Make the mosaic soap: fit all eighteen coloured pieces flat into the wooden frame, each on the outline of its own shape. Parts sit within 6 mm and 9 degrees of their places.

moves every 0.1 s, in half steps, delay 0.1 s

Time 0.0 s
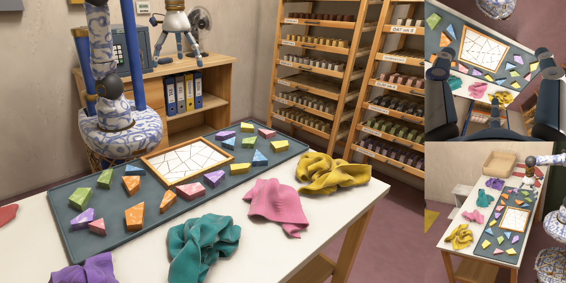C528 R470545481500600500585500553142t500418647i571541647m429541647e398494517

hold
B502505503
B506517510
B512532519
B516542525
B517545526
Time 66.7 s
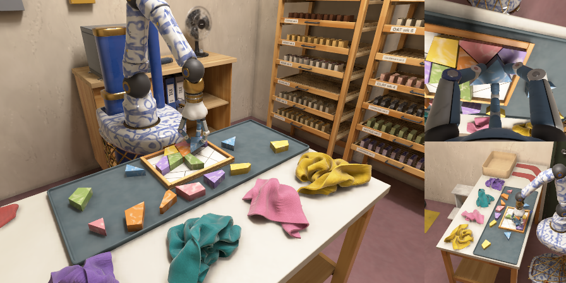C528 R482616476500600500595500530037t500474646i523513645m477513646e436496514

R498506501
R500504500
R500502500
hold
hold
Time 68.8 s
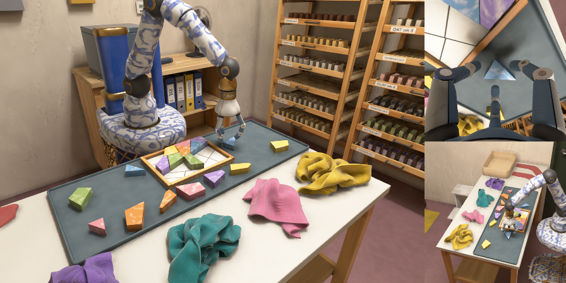C528 R513616484499600500554500584058t500463647i532519647m468519646e453503508

R507502502
hold
hold
hold
hold
R500512500t500505500i495497500m504498500
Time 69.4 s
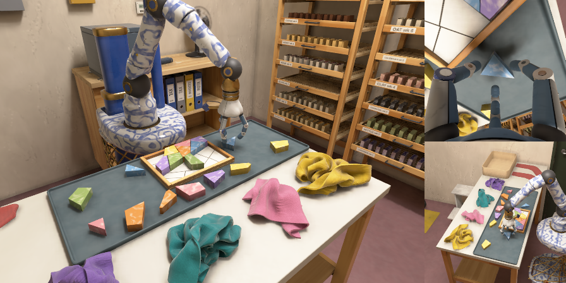C528 R514617484500600500552500585058t500463647i532519647m468519646e454503508

R500522500t500511500i490494500m509495500
R500524500t500512500i489494500m510494500
R499520498t500502500i497498499m502499500
R499514498t500505498i493496497m507496498
R500506500t500501500i499500500m503498500
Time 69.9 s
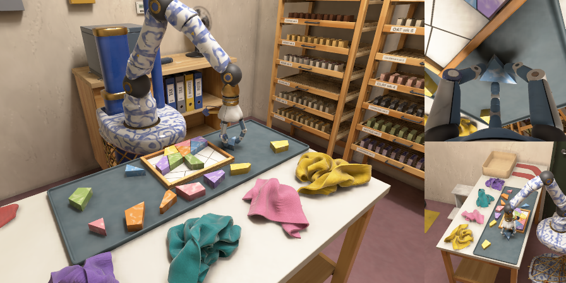C528 R514622484500600500552500585037t500474646i522513646m477513646e457505507

Rt500503499i496498499m503498499
Rt500506499i493496498m507496498
Rt500506498m506497497
Rm506497498
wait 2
R500492500i493496497
R500478500500502500500m507496497
R496456498500506500500
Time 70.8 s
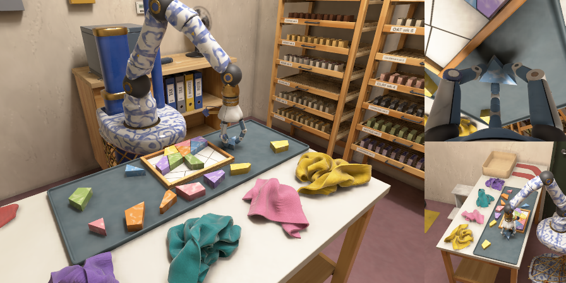C528 R514619484500600500553500585035t500475646i522512646m477513646e456505507

R492440494500514500500
R486450486500532500500i492496497
R479470478500552500500
R473486471501572502500
R466494466500584500500
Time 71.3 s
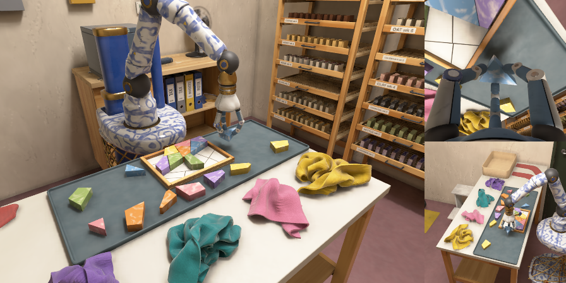C528 R510610480500600500581500559035t500475646i521512646m477513646e449501510

R464498463500590500500
R465500464500590500500
R465500464500590500500
R464500463500590500500
R464500463500590500500
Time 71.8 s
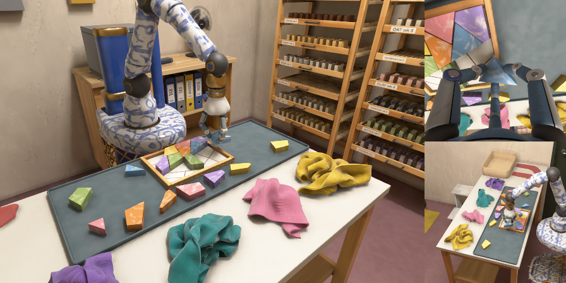C528 R499610469500600500595500469035t500475646i521512646m477513646e446500510

R465500464500590500500
R465500464500590500500
R463498466500590500500
R464498463500590500500
R465500464500590500500m507497498
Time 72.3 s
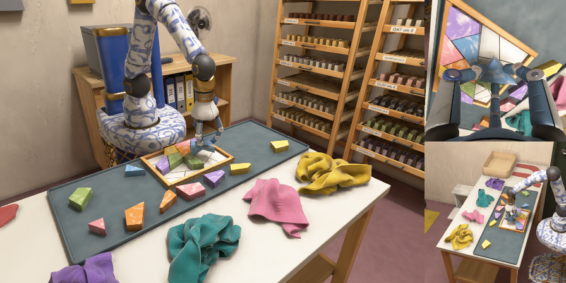C528 R489609459500600500539500408035t500475646i521512646m477513646e445500510

R465500464500590500500e507502499
R464500463500590500500
R464500463498590501500
R464500463498590501500
R465504464500590500500
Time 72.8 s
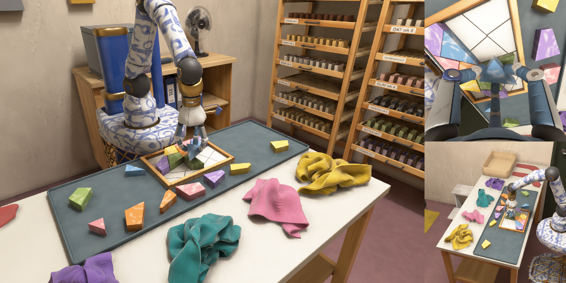C528 R480610450500600500464500407035t500475646i521513646m477513646e447500508

R466508466500586500500
R469510469500574500500
R475512476498558501500
R486508486497538500500
R495504494499518498500
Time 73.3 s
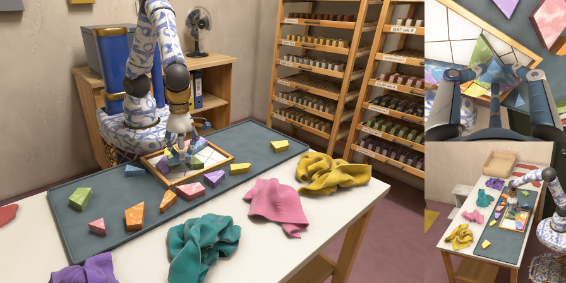C528 R473612442500600500416500445035t500475646i521513646m477513646e450502505

R497502497500506500500
R499500498
hold
hold
hold
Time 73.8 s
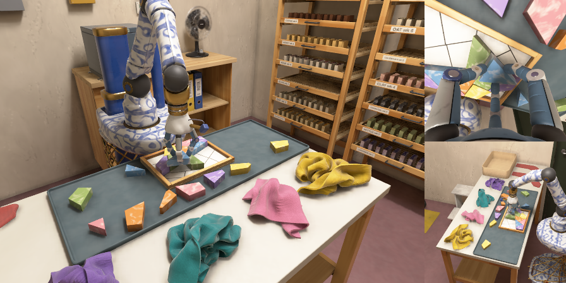C528 R472612442500600500415500447035t500475646i521513646m477513646e450502505

hold
R501502502
R501506502
R501508502
R500510500
R500508503
R499506508
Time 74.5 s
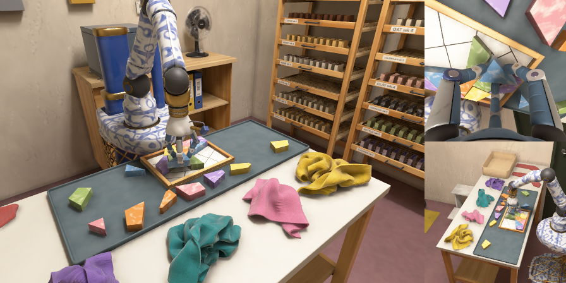C528 R473615442500600500415500447035t500475646i521513646m477513646e451503505

R501506510m508497497
R501506507
R500506503
R500506500
hold
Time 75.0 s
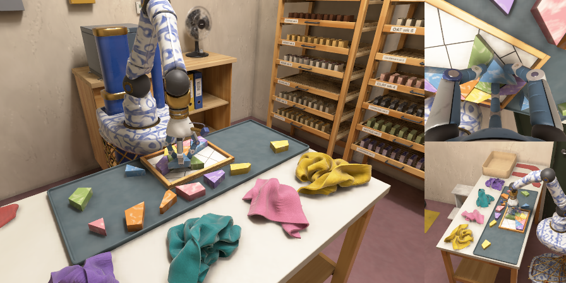C528 R473617444500600500415500447035t500475646i521512646m477513646e451503505

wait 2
R500502500t500503499i496498499m504499499
Rt500499500i499500500m501500500
Ri501500500m499500500
Rt500498500i501501500m499501500
R498496501t500498500i502501500m498501500
